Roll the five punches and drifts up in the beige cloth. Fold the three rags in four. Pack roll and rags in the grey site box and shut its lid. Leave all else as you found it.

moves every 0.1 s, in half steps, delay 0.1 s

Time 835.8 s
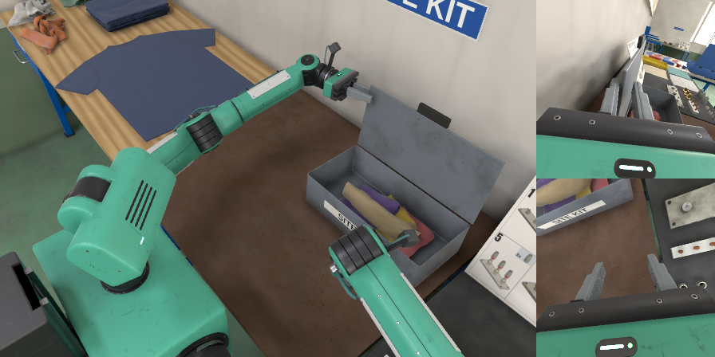C545 R548693373526590536554517418062e566647266 L570679504577501437437493423020e449695490

L488498492506504493497
L487498490506504493500
L487498490506506493500
L487498490506506493500
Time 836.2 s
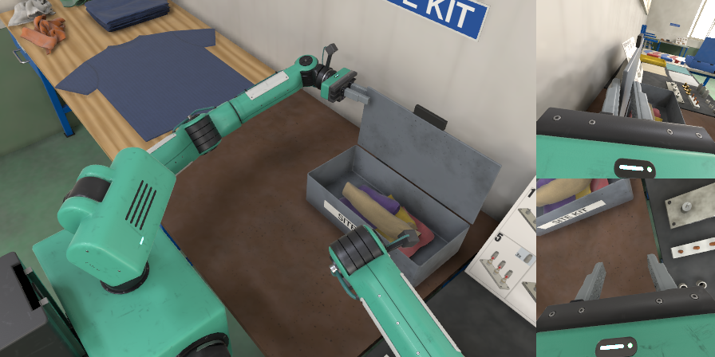C545 R548693373526590536554517418062e566647266 L568678502575500434434500425017e448697491

L487498490506506493500
L487498490506504493500
L488498492506504493500
L488500492506506493500
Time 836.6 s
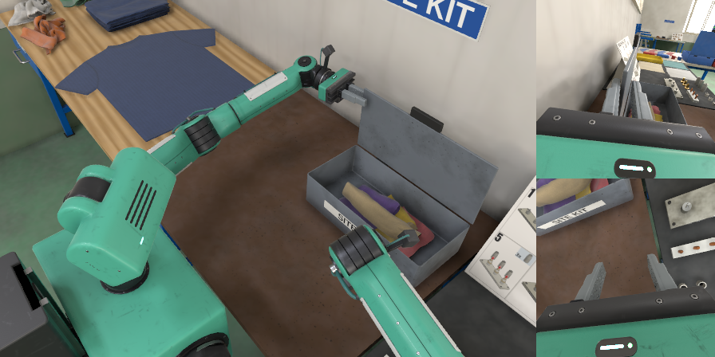C545 R548693373526590536554517418062e566647266 L565679500572500431431507428017e447698491

L487498490506506493500
L487498490506506493500
L487498490506506493500
L487500490506506493500
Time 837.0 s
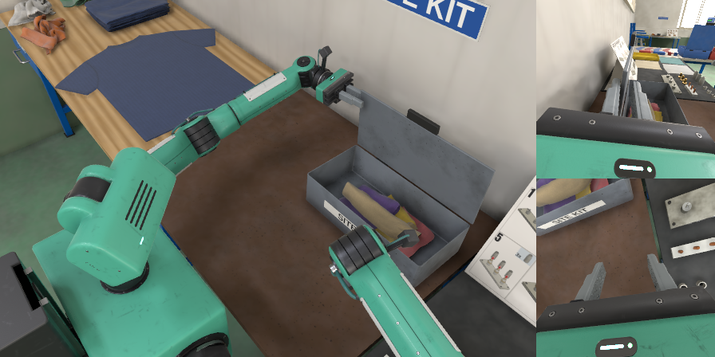C545 R548693373526590536554517418062e566647266 L563679499569499428429513431017e447699491

L488500492505504491500
L488500492504504494500
L491498493503504497500
L494496496503502497500
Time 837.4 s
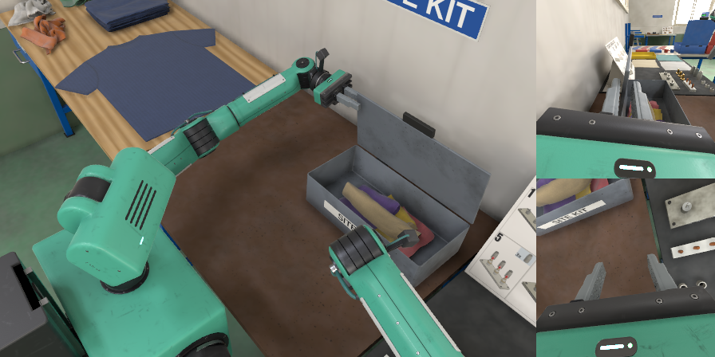C545 R548693373526590536554517418062e566647266 L561679497567499425427520435017e446700491

hold
hold
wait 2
L494498496501502497500
L491500493505504496500
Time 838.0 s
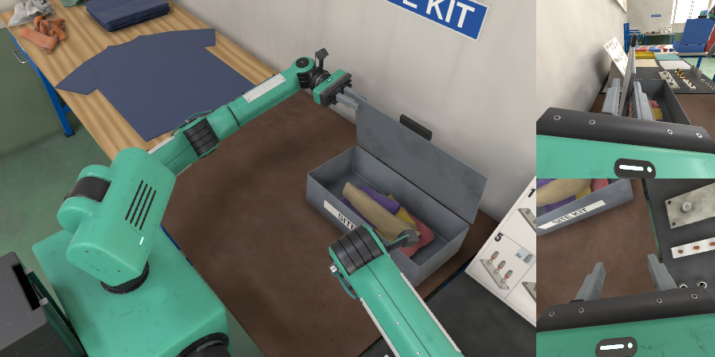C545 R548693373526590536554517418062e566647266 L560679496566498425427522435017e446700491

L487504488508506493500e498498501
L482504486511508489500
L478504483515508488500
L477506481515508488500
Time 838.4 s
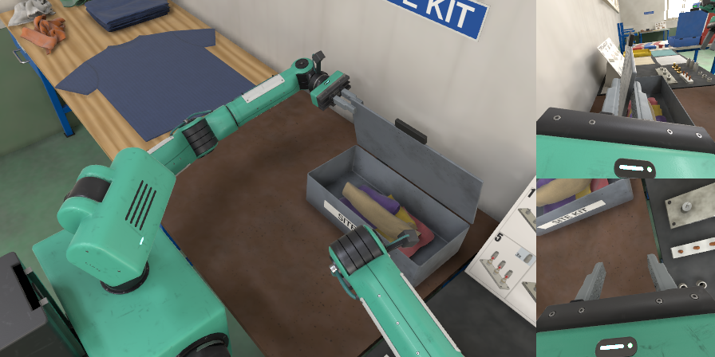C545 R548693373526590536554517418062e566647266 L558680494562499422425530441017e445700491

L478508483515510488500
L479508485515510488500
L478508483515510488500
L478510483515510490500
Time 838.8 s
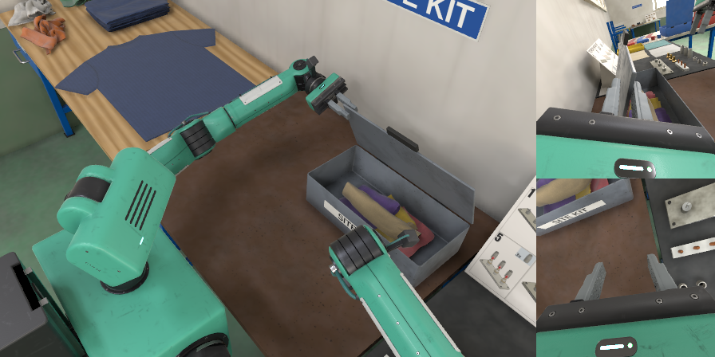C545 R548693373526590536554517418062e566647266 L553682490556503417425545451017e443703492

L480510482515508490500
L480512482515508490500
L478514483515510490500
L479514485515510490503
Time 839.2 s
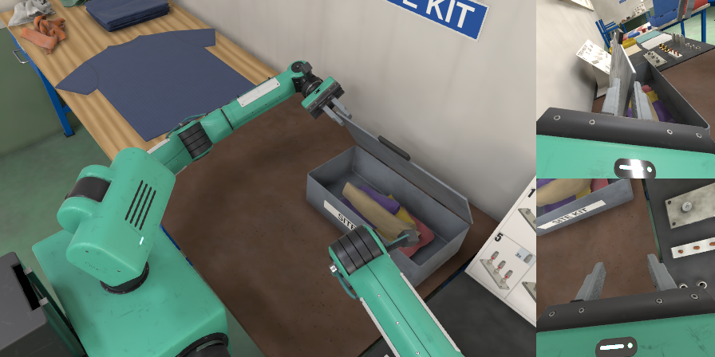C545 R548693373526590536554517418062e566647266 L549685487551508415426555461017e441704492

L482514486515508490500e493500503
L482514486517508489500e491496506
L482514486518508491500
L482514486516508492500
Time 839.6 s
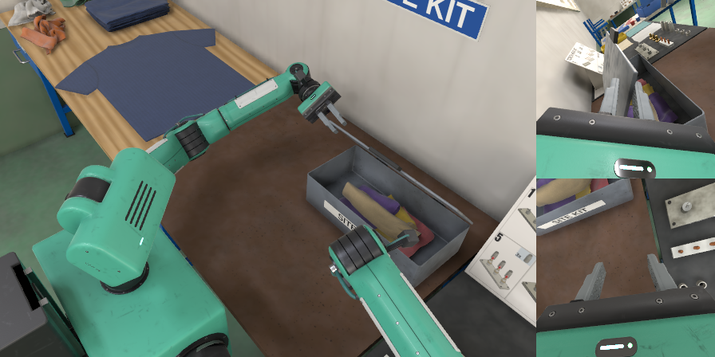C545 R548693373526590536554517418062e566647266 L545689484546515413429565473020e438705493

L483516485518510491500
L484516487519508493500
L486518486517506493500
L487518488516506492503
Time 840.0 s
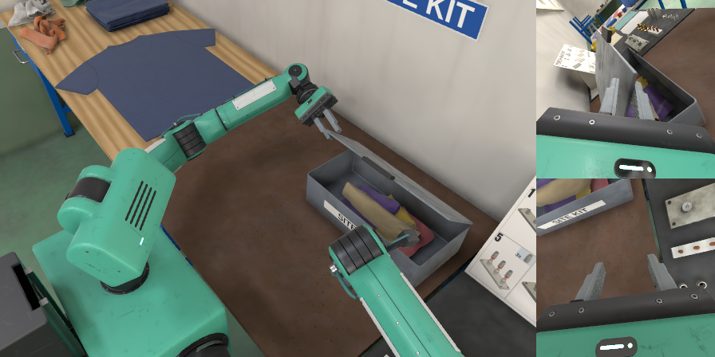C545 R548693373526590536554517418062e566647266 L541693481542525413432573489020e435706494

L487518488518506491500
L487520488520506492500
L487520490519506493500
L487518490519506493500
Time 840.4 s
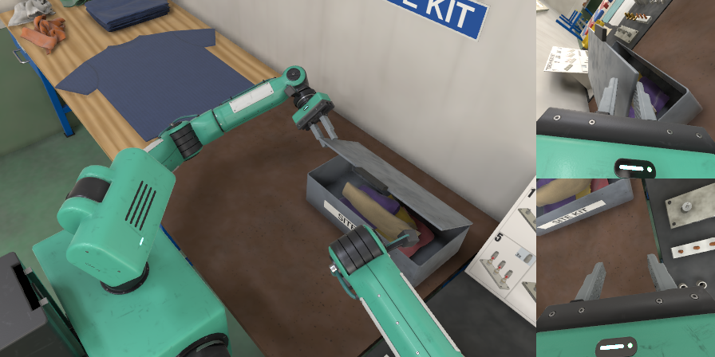C545 R548693373526590536554517418062e566647266 L539698479540534415437577501024e433706495

L487520490519506493500
L488520492519506493504
L490520491519506493500e491496504
L490522491519506493504
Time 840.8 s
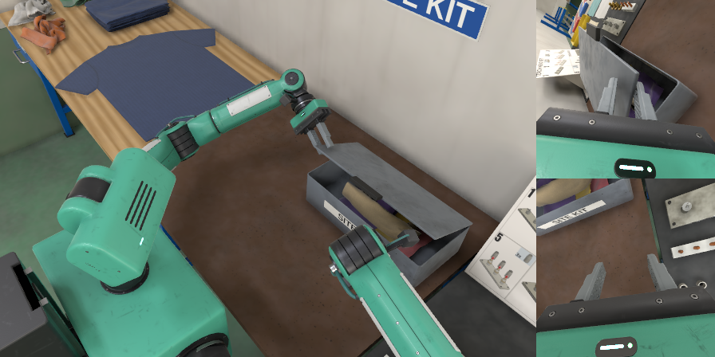C545 R548693373526590536554517418062e566647266 L537703477538544419441580515028e431707495

L492522490519504493500
L493522492520502492500
L493522492519504493500
L493520494517504493500
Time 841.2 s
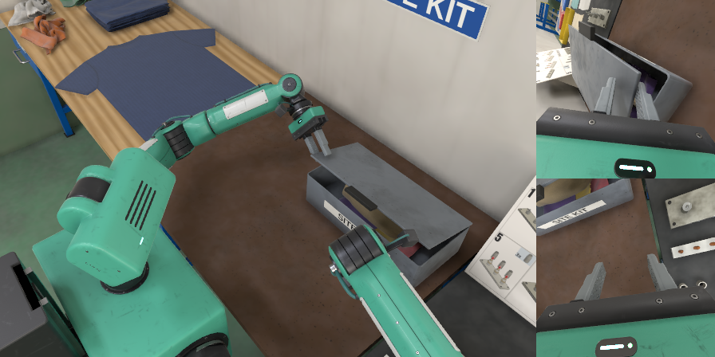C545 R548693373526590536554517418062e566647266 L535708475539553425447580529029e427707496

L495518493514502492500
L496516495513500495503
L496512495511502496500
L497506497507502497500
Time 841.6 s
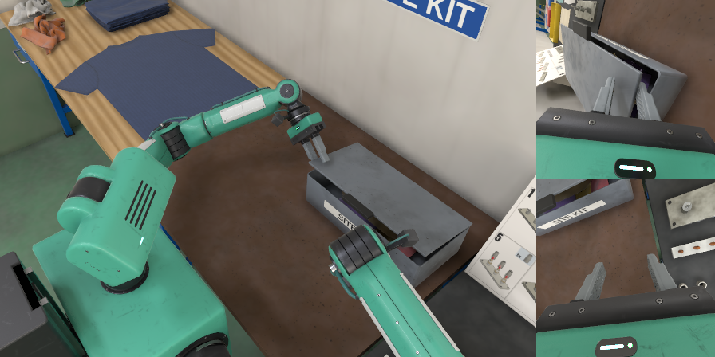C545 R548693373526590536554517418062e566647266 L534713475540559430451578538033e424708497

L499502496504500499500
L499498498
hold
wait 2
L497496499502500499500
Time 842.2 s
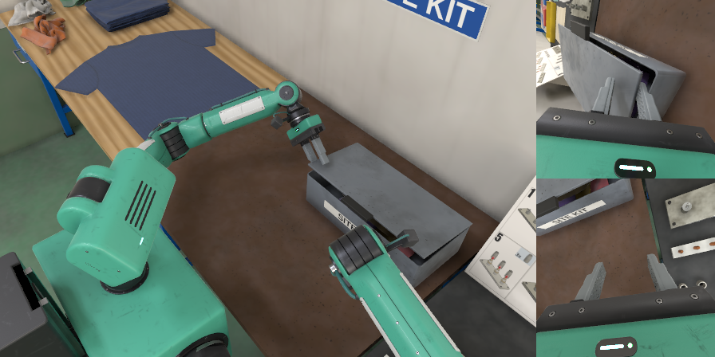C545 R548693373526590536554517418062e566647266 L534714474541561432452578541033e424709497

L496498500506500498500
L494500502508502499500
L493500503508502499500
L494498502507500497500
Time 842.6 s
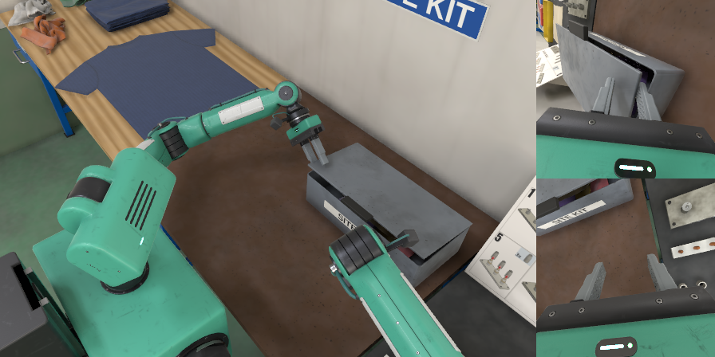C545 R548693373526590536554517418062e566647266 L534715475541563434453577544033e423708497

L494498502507500497500
L494500502506500498500
L496500501504500499500
L496500501504500499500e499492503
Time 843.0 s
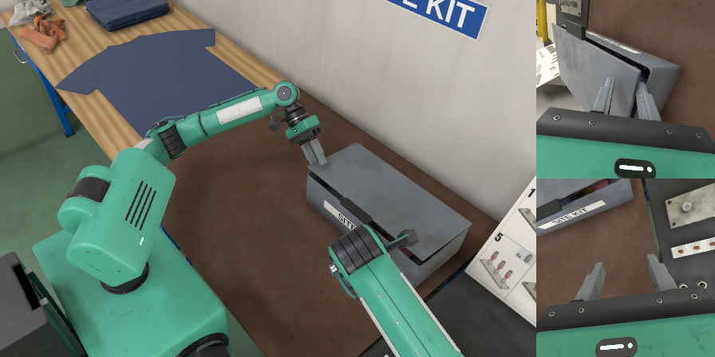C545 R548693373526590536554517418062e566647266 L533715476542566437454575548033e422708497

L496498500504500499500
L496498500503500497500
L497500499503500497500
L497500499
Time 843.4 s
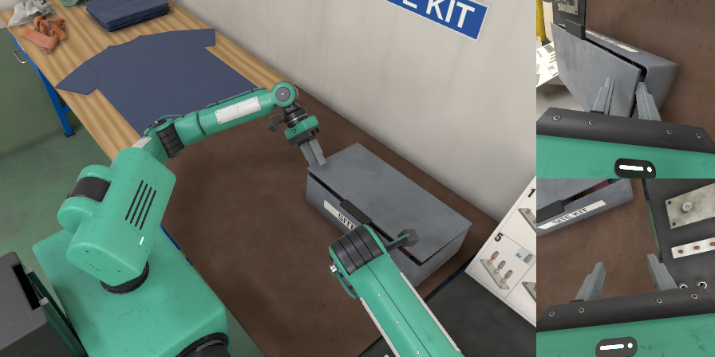C545 R548693373526590536554517418062e566647266 L532716476543566439455574550033e420707498

L496500501501500497500
hold
L496498500501500497500
L496498500503500497500
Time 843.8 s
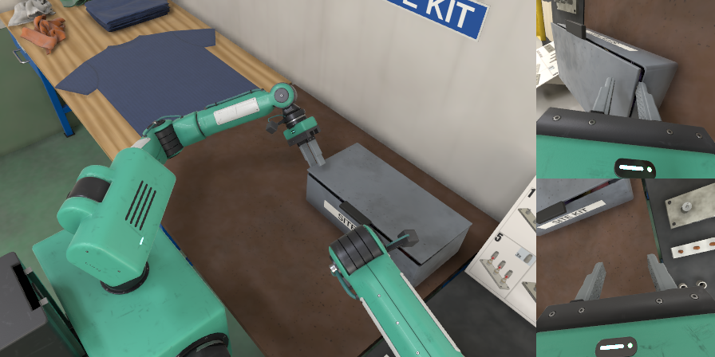C545 R548693373526590536554517418062e566647266 L532716476543567439456574550033e420707498

hold
L496496501501500497500
L496496501501500497500
L494496502503500497500
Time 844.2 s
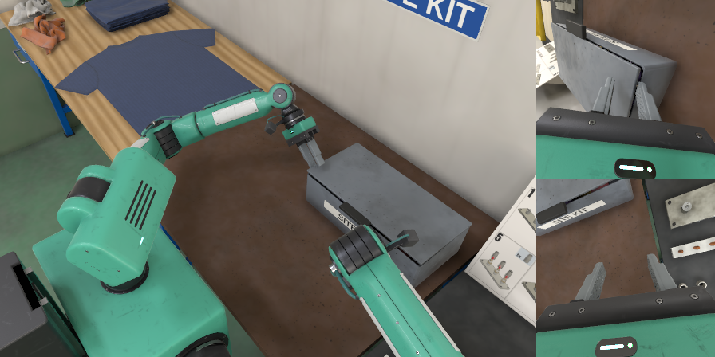C545 R548693373526590536554517418062e566647266 L531717477545567440458574551033e418708498

L494498502501500497503
L495498504502500499503
hold
hold
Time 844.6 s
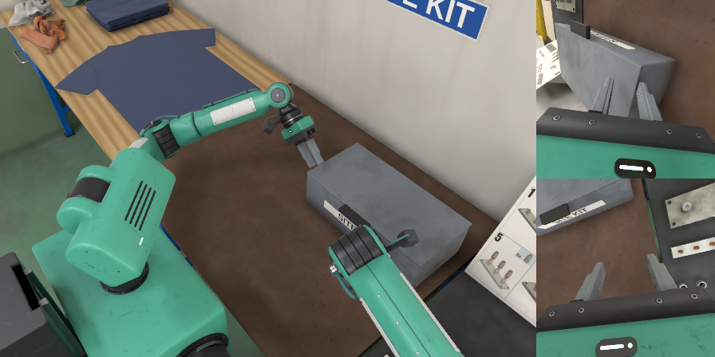C545 R548693373526590536554517418062e566647266 L531716477546567441459574553035e417707498

hold
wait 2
L497498499499502498500
hold
L499498498502502499500
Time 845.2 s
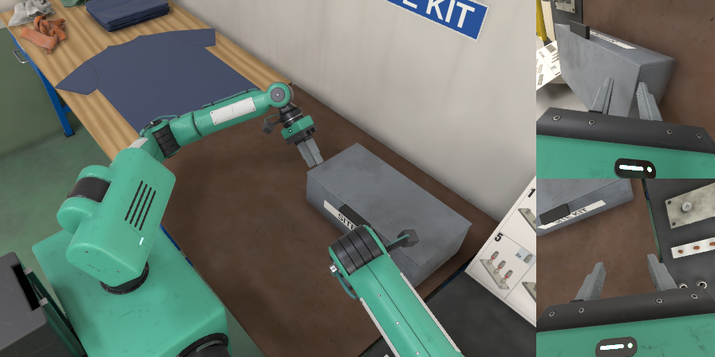C545 R548693373526590536554517418062e566647266 L531716478546567441460575553035e417708498

L499498498503502497500
L497498499503504497500
L497498499503506497500
L499498498504506494500
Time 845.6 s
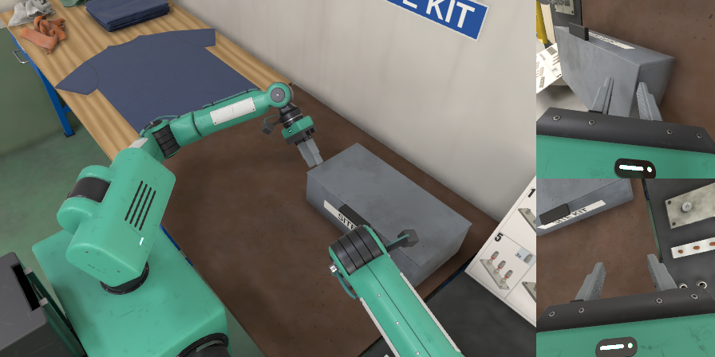C545 R548693373526590536554517418062e566647266 L531716478545567441463574556035e418708498

L499498498504506494500
L498498501504506494500
L498498501506506493500
L497498499506508493500
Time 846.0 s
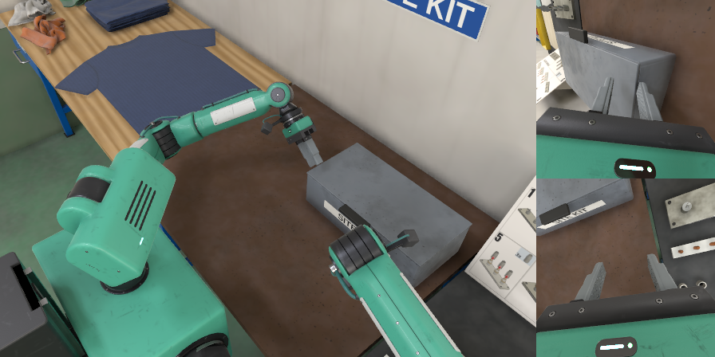C545 R548693373526590536554517418062e566647266 L531716478546567441468574559035e418708498

L497496499506508493500
L497498499506508493500
L497498499507510491500
L499498498507512491500
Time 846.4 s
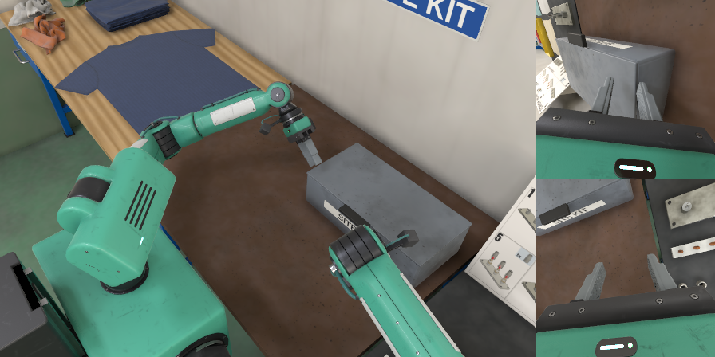C545 R548693373526590536554517418062e566647266 L530716478546567441476573565035e418708498

L499498498507512491500
L497498499509510490500
L496498500509512490500
L498496501509512490500
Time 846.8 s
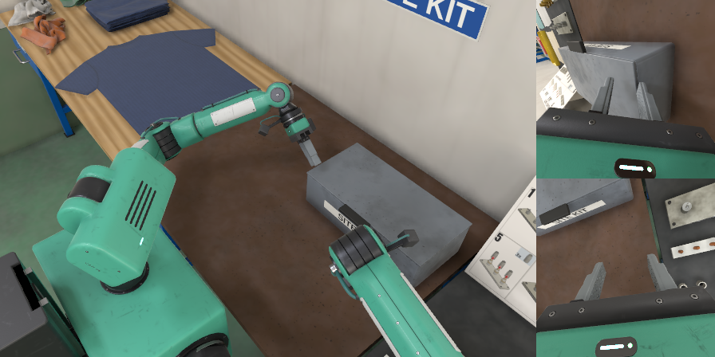C545 R548693373526590536554517418062e566647266 L530716478546567441488570571035e418709498

L500498500508514488500
L497498499510514487500
L497498499509512490500e512520491
L500494496508510493500e537556473
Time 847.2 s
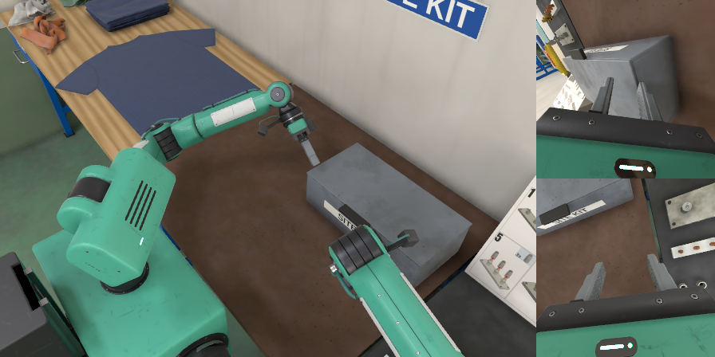C545 R548693373526590536554517418062e566647266 L530716478545567441502565576035e418710497

L501496497506508493500e568600443
L497502503e560588444
Le528540472
L496500500
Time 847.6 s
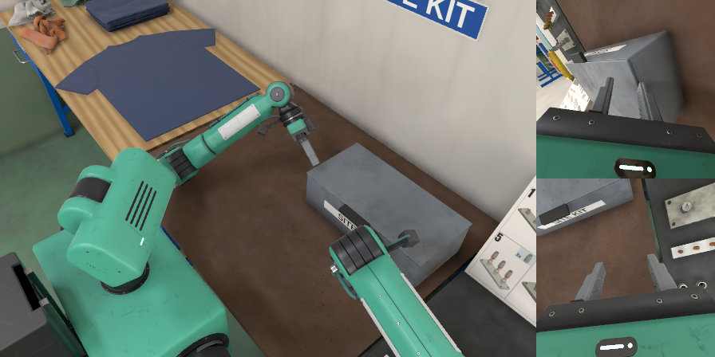C545 R548693373526590536554517418062e566647266 L530716478545567441508563578035e429727488

hold
hold
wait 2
L497498499500498500508
hold
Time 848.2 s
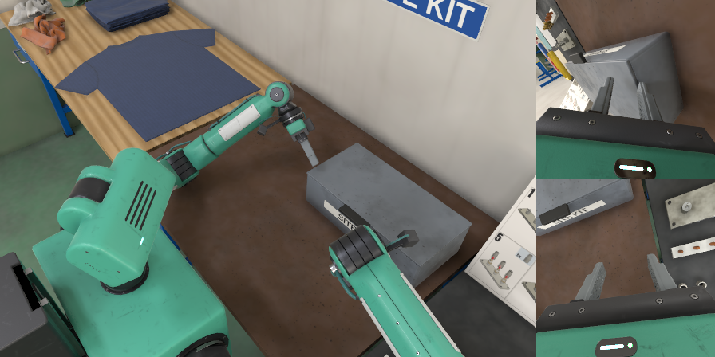C545 R548693373526590536554517418062e566647266 L530716478545567441508563578037e429727488

hold
L500498500
hold
hold
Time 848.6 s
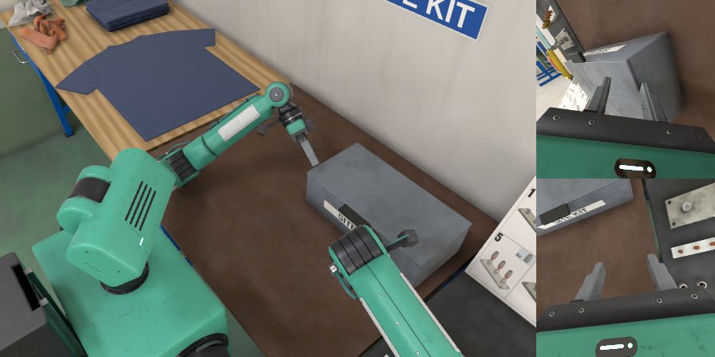C545 R548693373526590536554517418062e566647266 L530716478546567442507563578043e429727488

hold
hold
L497498499500500500510
L496496500
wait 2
